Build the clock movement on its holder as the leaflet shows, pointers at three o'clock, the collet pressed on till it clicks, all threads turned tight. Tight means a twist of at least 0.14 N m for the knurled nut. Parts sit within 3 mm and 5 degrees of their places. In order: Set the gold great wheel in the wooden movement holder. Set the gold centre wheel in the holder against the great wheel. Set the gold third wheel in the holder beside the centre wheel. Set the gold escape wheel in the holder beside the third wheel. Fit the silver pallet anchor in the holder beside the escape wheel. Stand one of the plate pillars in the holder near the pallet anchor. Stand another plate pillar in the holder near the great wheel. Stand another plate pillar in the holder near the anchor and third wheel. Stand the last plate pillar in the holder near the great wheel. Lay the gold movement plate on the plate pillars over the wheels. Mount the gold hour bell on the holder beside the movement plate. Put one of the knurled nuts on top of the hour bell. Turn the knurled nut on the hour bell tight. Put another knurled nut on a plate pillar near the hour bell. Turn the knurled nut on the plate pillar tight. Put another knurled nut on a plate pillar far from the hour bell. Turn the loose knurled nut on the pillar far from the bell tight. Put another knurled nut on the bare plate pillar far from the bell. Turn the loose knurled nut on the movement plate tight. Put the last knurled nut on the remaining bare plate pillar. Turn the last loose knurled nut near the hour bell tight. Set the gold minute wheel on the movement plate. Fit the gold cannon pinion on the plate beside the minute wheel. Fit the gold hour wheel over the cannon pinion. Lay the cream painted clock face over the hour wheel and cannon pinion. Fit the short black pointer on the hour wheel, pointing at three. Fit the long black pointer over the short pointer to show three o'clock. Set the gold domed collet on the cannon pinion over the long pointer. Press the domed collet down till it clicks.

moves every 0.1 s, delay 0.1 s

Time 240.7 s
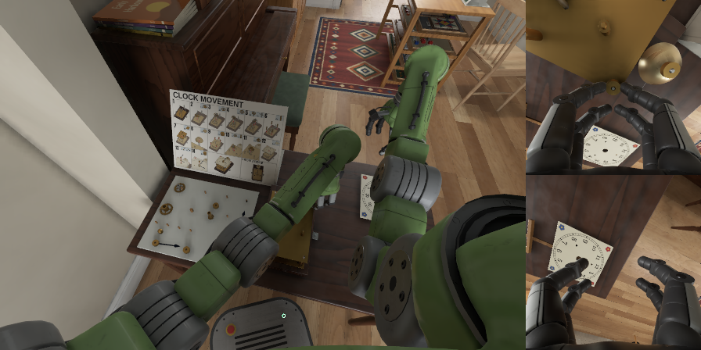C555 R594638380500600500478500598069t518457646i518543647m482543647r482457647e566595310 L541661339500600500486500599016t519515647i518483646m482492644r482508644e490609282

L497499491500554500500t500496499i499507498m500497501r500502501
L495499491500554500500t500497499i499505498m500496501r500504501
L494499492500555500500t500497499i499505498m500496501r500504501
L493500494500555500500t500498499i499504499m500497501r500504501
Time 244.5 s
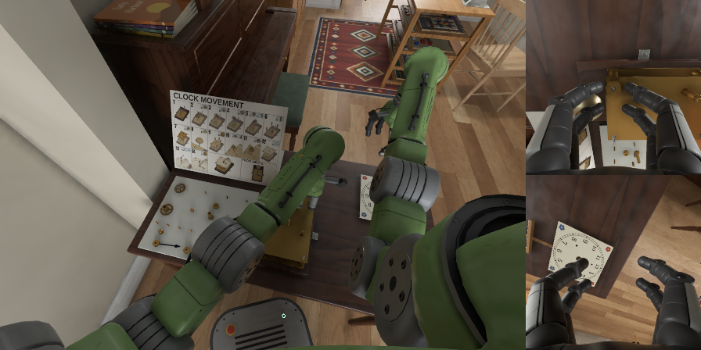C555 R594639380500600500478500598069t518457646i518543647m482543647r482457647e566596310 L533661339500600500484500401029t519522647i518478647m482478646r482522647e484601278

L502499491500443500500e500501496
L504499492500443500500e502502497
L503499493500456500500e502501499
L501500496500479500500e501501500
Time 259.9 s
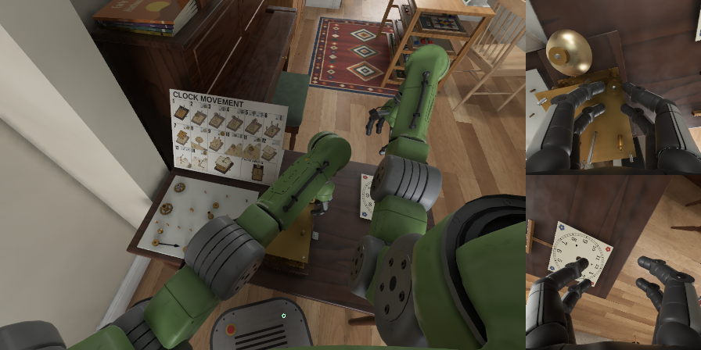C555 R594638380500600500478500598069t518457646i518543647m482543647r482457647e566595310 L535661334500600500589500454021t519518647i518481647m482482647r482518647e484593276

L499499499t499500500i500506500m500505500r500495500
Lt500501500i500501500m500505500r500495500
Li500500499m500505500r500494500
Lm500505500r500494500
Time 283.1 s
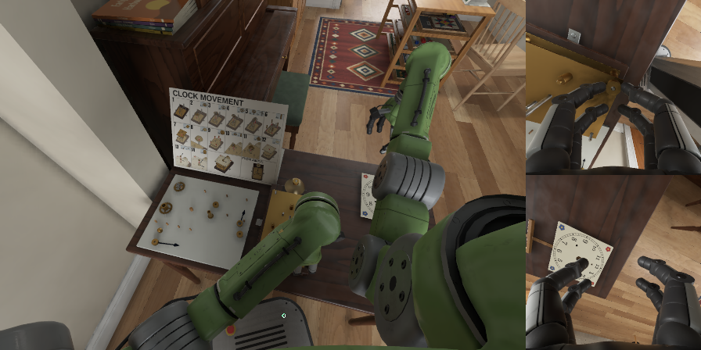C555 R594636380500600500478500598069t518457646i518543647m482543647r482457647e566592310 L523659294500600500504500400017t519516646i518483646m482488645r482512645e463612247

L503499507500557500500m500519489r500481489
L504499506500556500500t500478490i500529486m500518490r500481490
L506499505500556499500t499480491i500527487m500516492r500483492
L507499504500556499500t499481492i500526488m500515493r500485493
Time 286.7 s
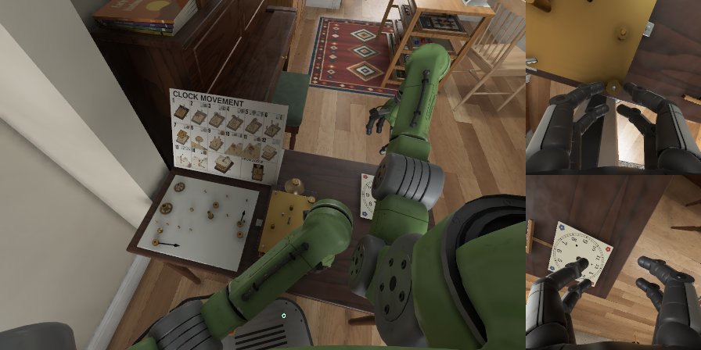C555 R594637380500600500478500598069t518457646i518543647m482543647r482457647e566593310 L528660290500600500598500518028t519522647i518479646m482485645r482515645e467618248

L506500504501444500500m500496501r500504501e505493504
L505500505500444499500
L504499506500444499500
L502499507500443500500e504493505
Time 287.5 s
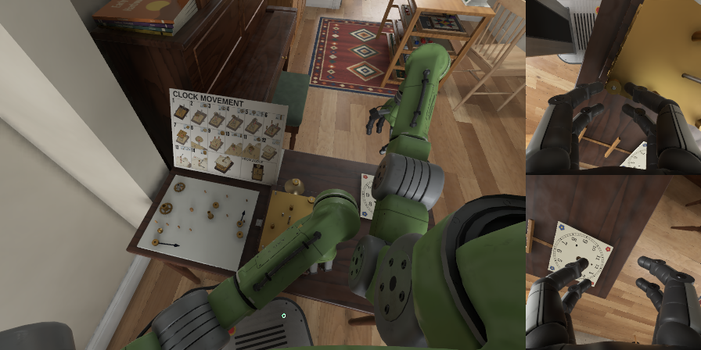C555 R594637380500600500478500598069t518457646i518543647m482543647r482457647e566593310 L531660296500600499471500596028t519522647i518478646m482478646r482522646e470612251

L493500505500444500500e499501502
L492499504500444500500e498501502
L492499502500443500500e497501500
L491499500500443500500e496501499
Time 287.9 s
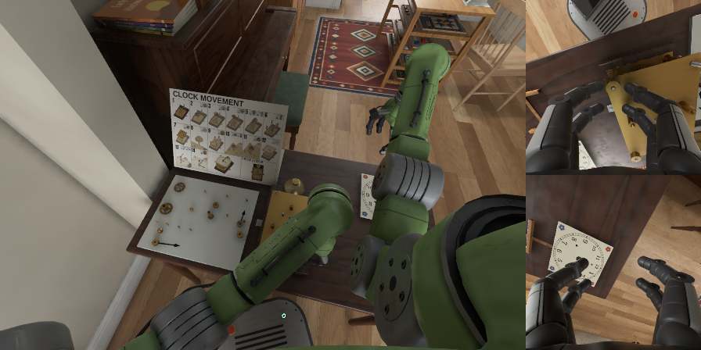C555 R594637380500600500478500598069t518457646i518543647m482543647r482457647e566593310 L529660299500600500409500542028t519522647i518478646m482478646r482522646e469612252

L491500499500444500500e495502498
L491500497500444500500e495503497
L492499495500443500500e495504497
L492499494500444500500
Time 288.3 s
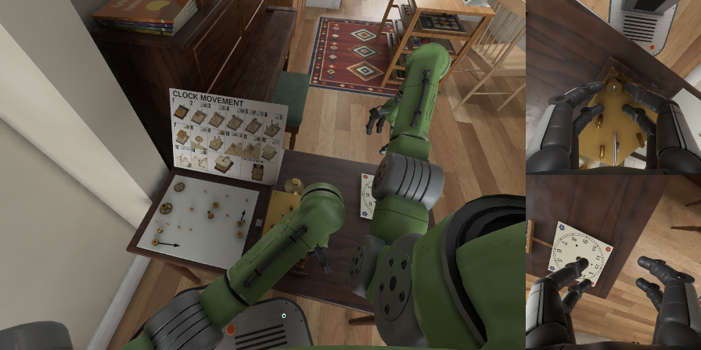C555 R594637380500600500478500598069t518457646i518543647m482543647r482457647e566593310 L525659299500600500409500460028t519522647i518478646m482478646r482522646e467613250

L494499493500444500500
L495500491500444500500
L497500490500444500500
L499499490500444500500
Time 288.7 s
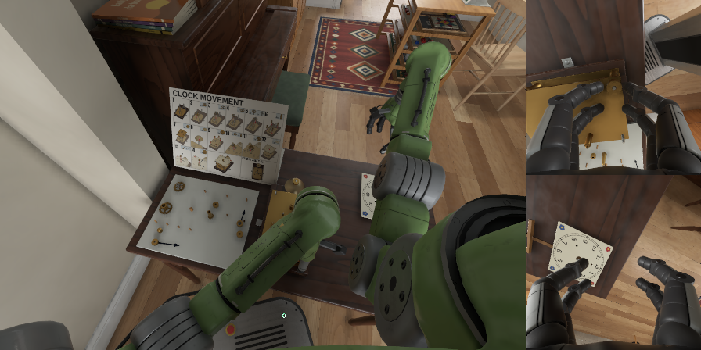C555 R594636380500600500478500598069t518457646i518543647m482543647r482457647e566592310 L523659296500600500470500405028t519522647i518478646m482478646r482522646e464609248

L501499491500447500500
L500500494500467500500
L499500497500488500500
L499499499
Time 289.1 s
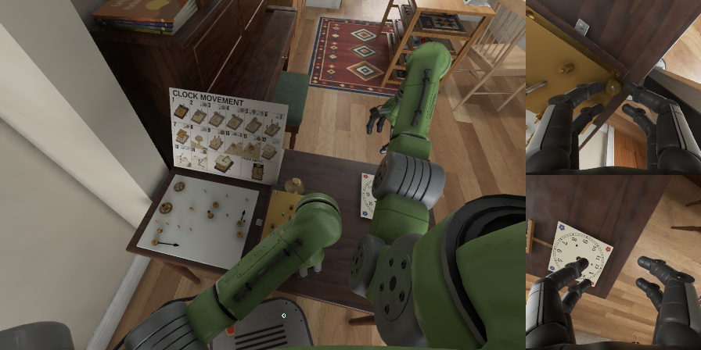C555 R594636380500600500478500598069t518457646i518543647m482543647r482457647e566592310 L523659293500600500538500408028t519522647i518478646m482478646r482522646e463610246

hold
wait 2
L500500499t500495500i500504500m500504500r500495500
L500501499
Lt500495500i500504500m500504500
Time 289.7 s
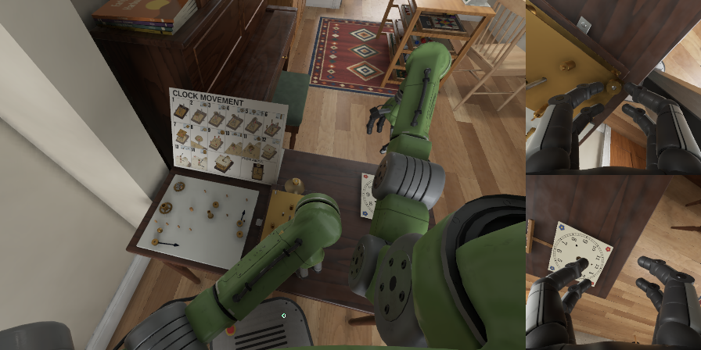C555 R594636380500600500478500598069t518457646i518543647m482543647r482457647e566592310 L523659293500600500540500408026t519521647i518479646m482479646r482521646e463610246

L499500499500504500500t500499500i500501500m500501500r500499500
L498499502500523500500t500491497i500512496m500512496r500488496
L498500506500544500500t500480490i500528486m500528486r500472486
L499500507500554500500t500471483i500540475m500538476r500462475
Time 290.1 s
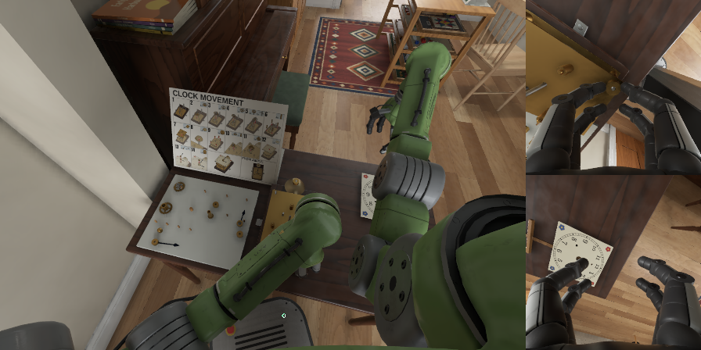C555 R594636380500600500478500598069t518457646i518543647m482543647r482457647e566592310 L523659293500600500526500403017t519516646i518483646m482485645r482515646e463610246

L501499507500556500500t500474486i500536479m500525485r500475484
L503499507501556500500t499476488i500534481m500522487r500477487
L504499506501556499500t499477489i500532483m500520489r500479489
L506499505500556499500t500478489i500531484r500480489
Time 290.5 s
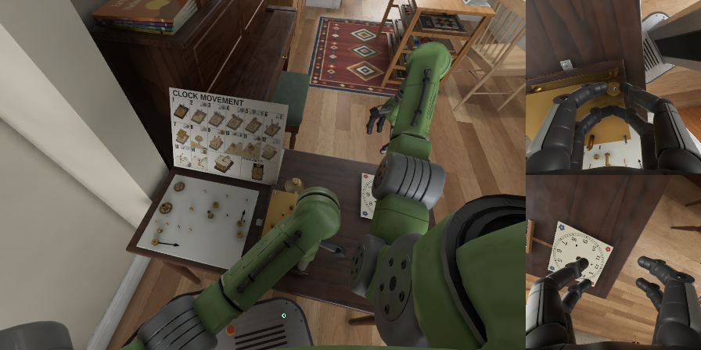C555 R594636380500600500478500598069t518457646i518543647m482543647r482457647e566592310 L523659297500600500447500415014t519515645i518485645m482495641r482505641e465614249

L507499504500556500500t500479491i500529486m500518491r500482490
L508499502500556500500t500481491i500527487m500516492r500484491
L508499500500556500500t500482492i500525489m500514493r500486493
L508499498500556500500t500484493i500522490m500512494r500489494e506500503
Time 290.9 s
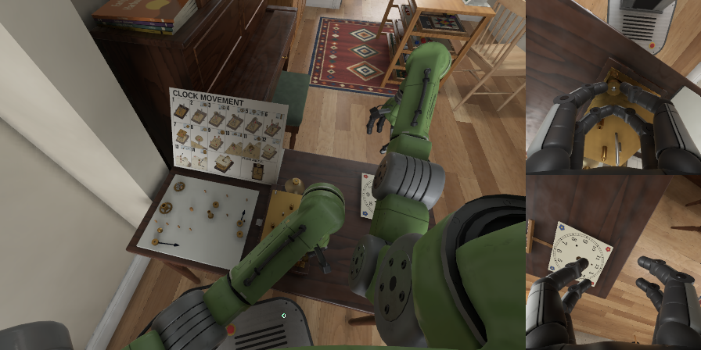C555 R594636380500600500478500598069t518457646i518543647m482543647r482457647e566592310 L526659299500600500401500483014t519515646i518485645m482494642r482505642e469617252

L508499497500556500500t500485494i500520492m500510496r500490496e505499502
L507499495500556499500t500486495i500518493m500508497r500492497e504500501
L506499493500556499500t500487495i500517493m500507497r500493497e503500499
L505500492500556500500t499489496i500515495m500505498r500495498e502500498
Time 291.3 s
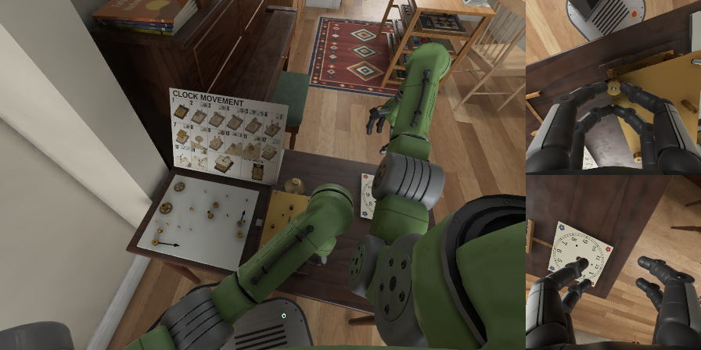C555 R594637380500600500478500598069t518457646i518543647m482543647r482457647e566593310 L530659298500600499422500562015t519515646i518485646m482494643r482505643e471618253

L503500491501556500500t499491497i500511496m500501499r500498499e501501498
L501499491500556500500t499493497i500509497m500499500r500501500e499501497
L500500490500556500500t500495498i500507498m500497501r500503501e498500496
L498500490500556500500t500496498i500505498m500497501r500504501e497501496
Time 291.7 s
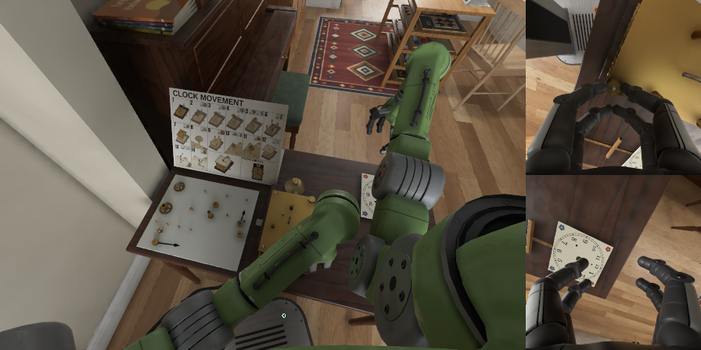C555 R594637380500600500478500598069t518457646i518543647m482543647r482457647e566593310 L531659295500600500494500600016t518516647i518484646m482492643r482506643e471618251

L496500491500556500500t500495498i500507498m500498501r500502501e495500495
L495500492500556500500t500492497i500510496m500503499r500497499e495501495
Re500501501 L493499493500556500500t500489496i500515494m500508497r500492497e494500496
L492499494500556500500t500488496i500517493m500509496r500491496e494504497
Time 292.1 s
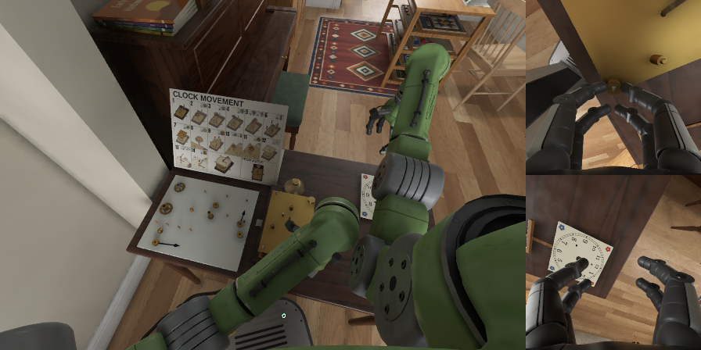C555 R594637380500600500478500598069t518457646i518543647m482543647r482457647e566593310 L530660291499600500570500571016t519516646i518483646m482491644r482508644e469619249

L492500496500556500500t500489496i500515494m500505498r500494497
L491500498500556500500t500491496i500513495m500503499r500497498
L491499499500552500500t499494497i500510496m500499500r500501500
L494500500500533500500t499495498i500508497m500498501r500502501
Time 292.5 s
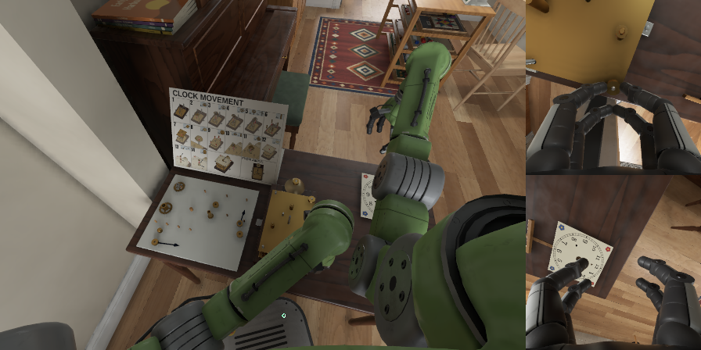C555 R594636380500600500478500598069t518457646i518543647m482543647r482457647e566593310 L527659290500600500600500496015t519515646i518484646m482493643r482506643e467621248

L498500499500512500500
Lt500491497i500512496m500503499r500496499
Lt500490496i500515494m500506497r500494497
Lt500493497i500511496m500504498r500496498
L499499499t500498499i500504499m500501500r500500499
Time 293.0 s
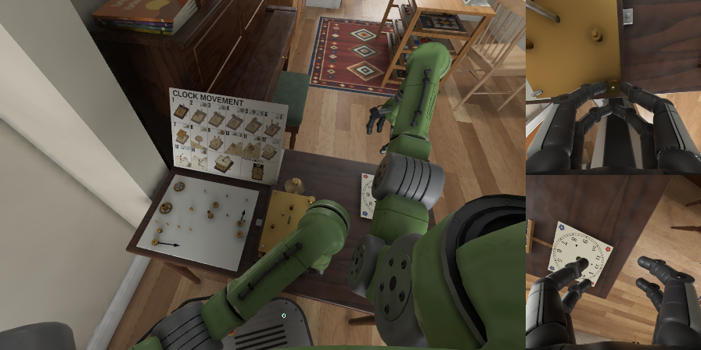C555 R594637380500600500478500598069t518457646i518543647m482543647r482457647e566593310 L526659290500600500594500467016t518515646i518484646m482493643r482506643e466623248

L499498499t500501500i500499500m500498501r500502501
Lt500502500i500498500m500497501r500503501
L500499499500496500500t500502500i500498500m500497501r500503501
L503499498500476500500t500502500i500498500m500496500r500504500
L506499498500454500500t500504500i500496500m500492501r500508501
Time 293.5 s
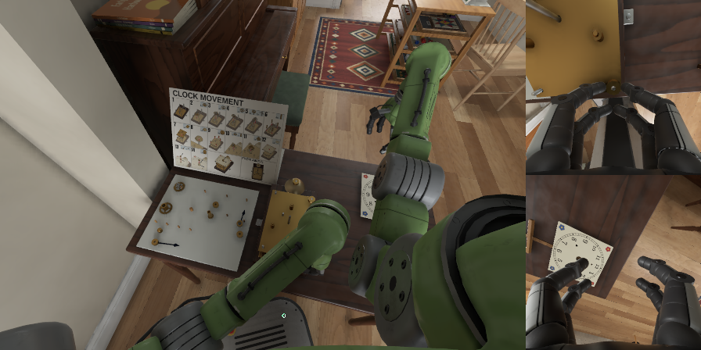C555 R594637380500600500478500598069t518457646i518543647m482543647r482457647e566593310 L526659290500600500595500469020t518518646i518481646m482491644r482509644e466622248

L508500499500444500500i500497500m500491502r500509502
L508499501500442500500m500492502r500509502
L507499503500442500500m500495501
L506499505501442500500m500497501r500504501
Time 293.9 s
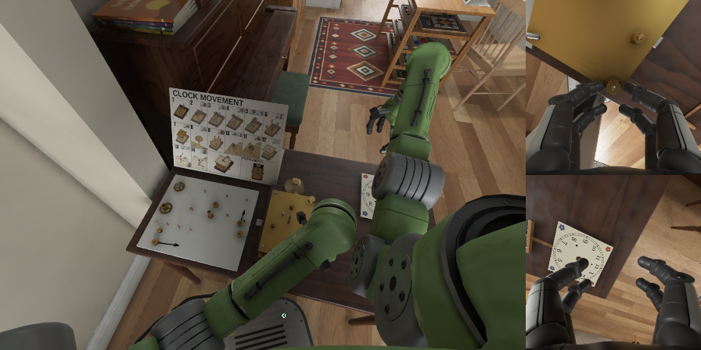C555 R594637380500600500478500598069t518457646i518543647m482543647r482457647e566593310 L529659290499600500590501543027t518522646i518478646m482482646r482518646e468617248

L505499506501442499500
L503499507501442499500e504493504
L500500508500442500500m500499500e504498505
L499500508500442500500e503498505
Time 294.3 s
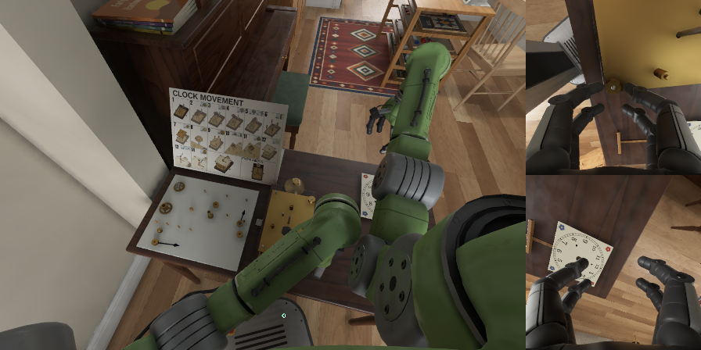C555 R594637380500600500478500598069t518457646i518543647m482543647r482457647e566593310 L531659293500600500525500597028t518522646i518478646m482479647r482521646e469612250

L497499507500441500500e502499504
L495499507500441500500e500499503
L494500506500442500500e499500502
L493499504501442500500e498501501
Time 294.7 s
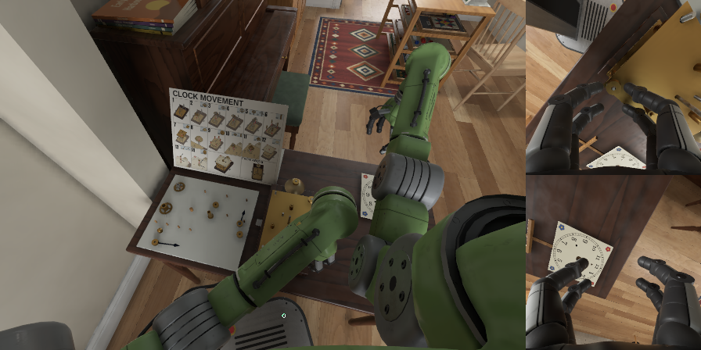C555 R594637380500600500478500598069t518457646i518543647m482543647r482457647e566593310 L530659297500600499441500581028t518522646i518478646m482478647r482521646e470612251

L491500502501442500500e496502500
L491499501500441500500e495502499
L491499499500441500500e495503499
L490500498500442500500e495503497
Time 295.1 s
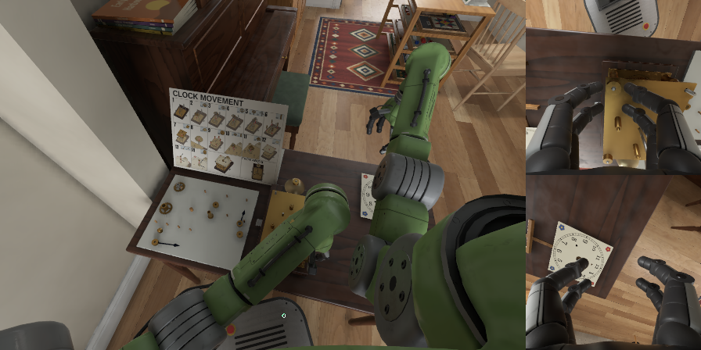C555 R594637380500600500478500598069t518457646i518543647m482543647r482457647e566593310 L527659299500600500400500507028t518522646i518478646m482478647r482521646e468612251

L491500496500442500500e494502496
L492499494500442500500e494501495
L494500492500442500500
L495500491500441500500
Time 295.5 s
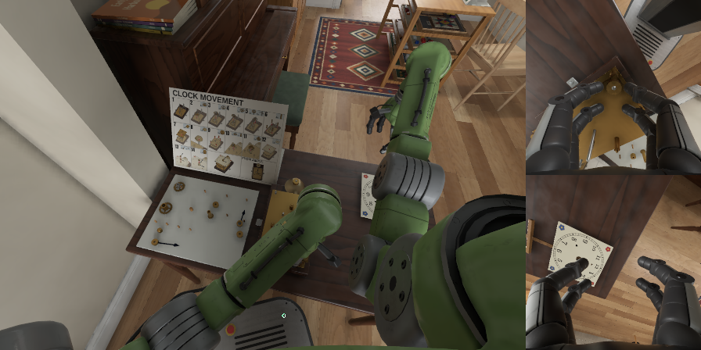C555 R594636380500600500478500598069t518457646i518543647m482543647r482457647e566593310 L524659298500600500431500428028t518522646i518478646m482478647r482521646e466613249

L497499490500441500500
L499499490500442500500
L501500490500442500500
L502500491500446500500
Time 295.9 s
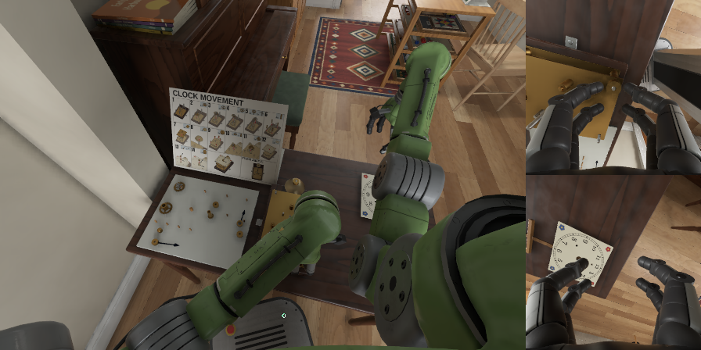C555 R594636380500600500478500598069t518457646i518543647m482543647r482457647e566593310 L523659294500600500511500401028t518522646i518478646m482478647r482521646e463609247

L501500494500466500500
L500499497500487500500
Le503520502
Le503520502
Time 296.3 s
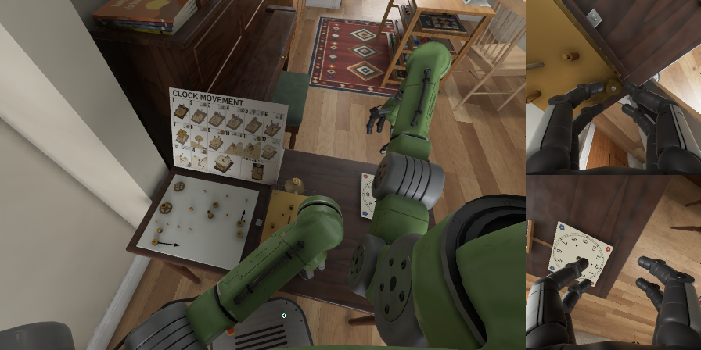C555 R594636380500600500478500598069t518457646i518543647m482543647r482457647e566593310 L523659292500600500560500420028t518522646i518478646m482478647r482521646e463610246

L499500499
hold
Lt500498500i500502500m500503500r500498500
Lt500496500i500505500m500505500r500495500
Lt500496500m500505500
Lt500496500i500505500m500505500r500495500
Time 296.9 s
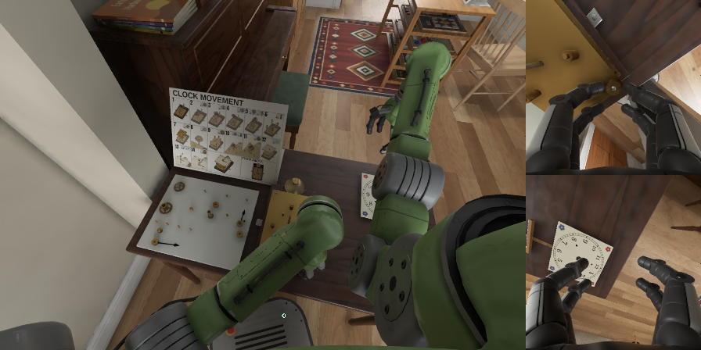C555 R594636380500600500478500598069t518457646i518543647m482543647r482457647e566593310 L523659292500600500560500420024t518520646i518480646m482480647r482520646e463610246

Lt500496500i500505500m500505500r500495500
Lt500501500i500501500m500505500r500495500
Lt500501500i500499500m500505500r500495500
Lm500505500r500495500
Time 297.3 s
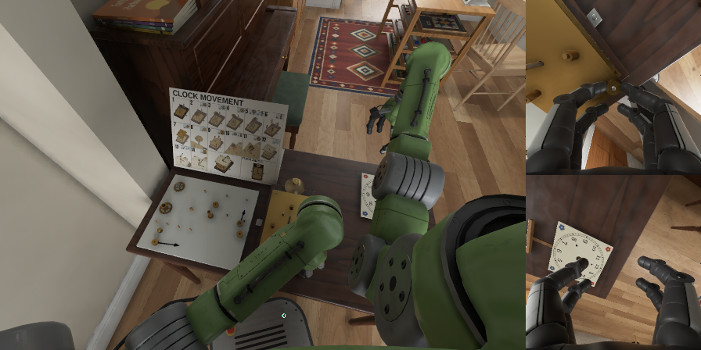C555 R594636380500600500478500598069t518457646i518543647m482543647r482457647e566593310 L523659292500600500559500420018t518517647i518483647m482486647r482514647e463610246

Lm500505500r500495500
Lm500505500r500495500
Lm500505500r500495500
Lt500492498i500512496m500510496r500491496
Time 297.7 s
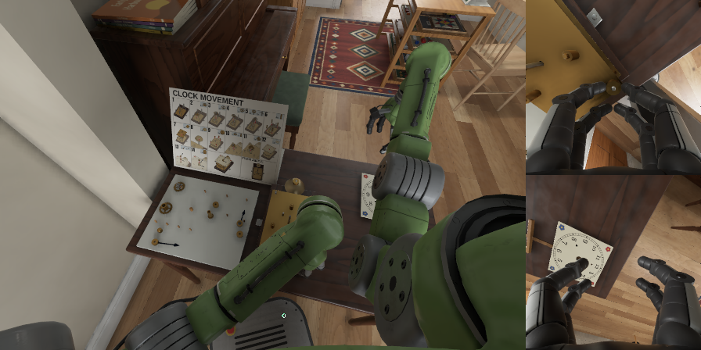C555 R594636380500600500478500598069t518457646i518543647m482543647r482457647e566593310 L523659292500600500559500420020t518518647i518482647m482492647r482508647e463610246

Lt500479491i500531485m500527483r500473483
Lt500495498i500508497m500509496r500491496
Lt500483492i500525488m500526485r500475486
Lt500471483i500540474m500540470r500461470
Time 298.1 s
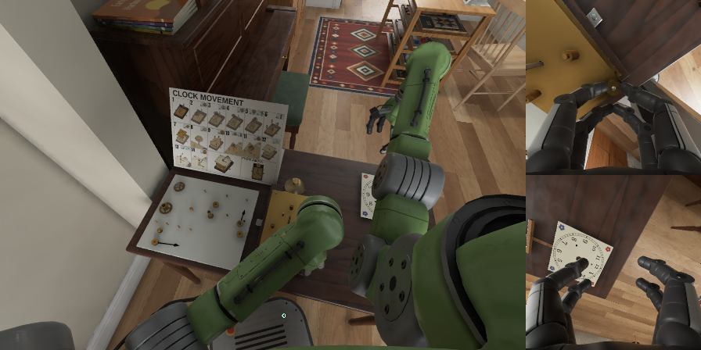C555 R594636380500600500478500598069t518457646i518543647m482543647r482457647e566593310 L523659292500600500559500420016t518516646i518484646m482495646r482505646e463610246

L499499500500504500500t500467480i500545468m500544463r500456463
L498499503500524499500
L496499506500546499500r500457464
L497499508501556500500
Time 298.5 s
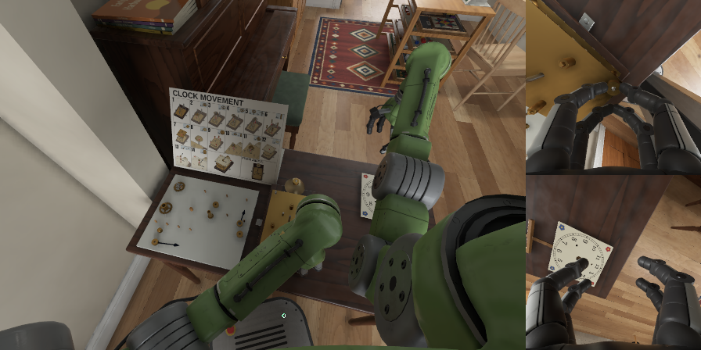C555 R594636380500600500478500598069t518457646i518543647m482543647r482457647e566593310 L523659293500600500538500408013t518515646i518485646m482496646r482505646e463610246

L499499508501558500500i500544469
L501499508500558500500
L503499507500558500500
L505499506500559500500
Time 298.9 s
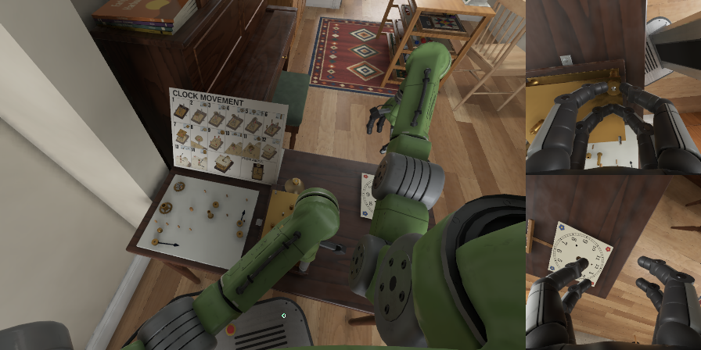C555 R594636380500600500478500598069t518457646i518543647m482543647r482457647e566593310 L523660297500600500454500411013t519515646i518485646m482496646r482505646e465614248

L506499505500558499500
L507499503500558499500
L508499502500558500500
L508499500500558500500e508499505
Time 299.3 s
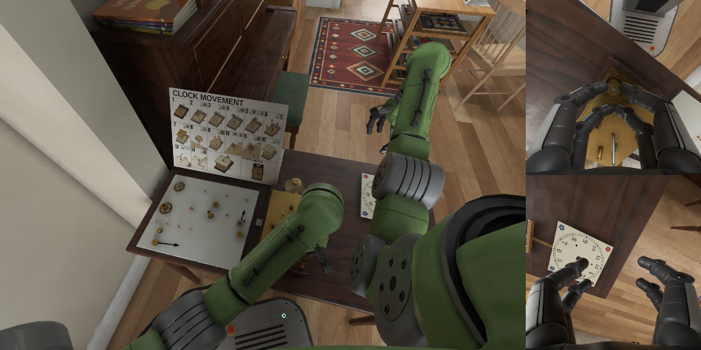C555 R594636380500600500478500598069t518457646i518543647m482543647r482457647e566593310 L526660299500600500402500478013t519515645i518485646m482496646r482505646e468618251

L508498498500558500500e507498502
L508498496500558499500e505499501
L506499495500554499500e504499500
L504499496501534500500
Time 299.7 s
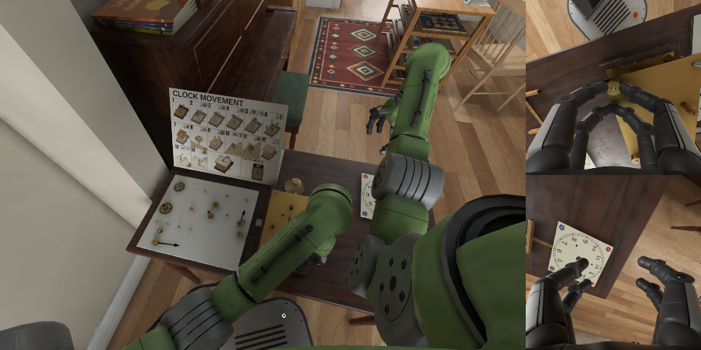C555 R594637380500600500478500598069t518457646i518543647m482543647r482457647e566593310 L529660298500600499420500560013t519514645i518485646m482496646r482505646e471618253

L501498498501512500500
L500498499500502500500
hold
hold
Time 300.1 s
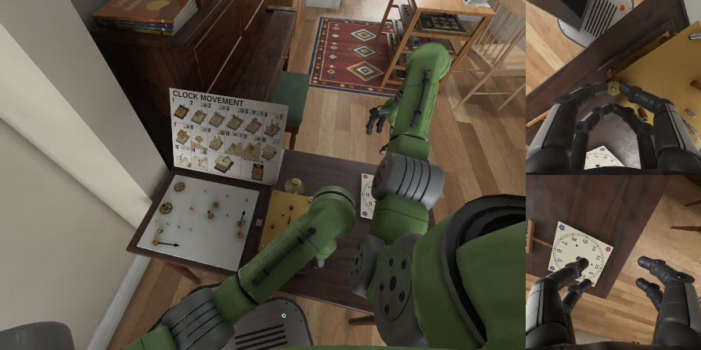C555 R594637380500600500478500598069t518457646i518543647m482543647r482457647e566593310 L530660298500600500434500575013t519514645i518485646m482496646r482505646e471618252

L501499496500519500500
L502499494500538500500
L502499493500546500500
L501499492500547500500
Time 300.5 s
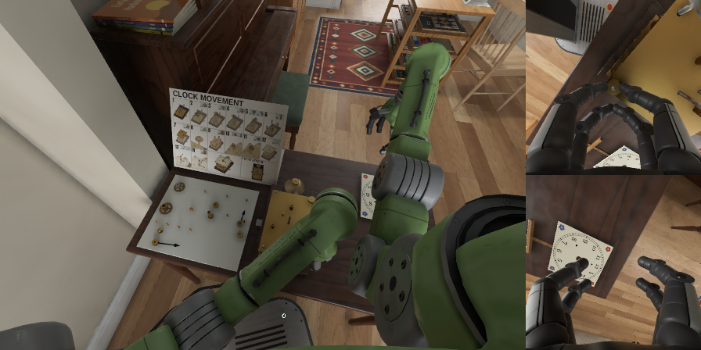C555 R594637380500600500478500598069t518457646i518543647m482543647r482457647e566593310 L531660296500600500465500594013t519514645i518485646m482496646r482505646e472619252

L500498492500547500500
L499498492500543500500
L498499495500527500500
hold
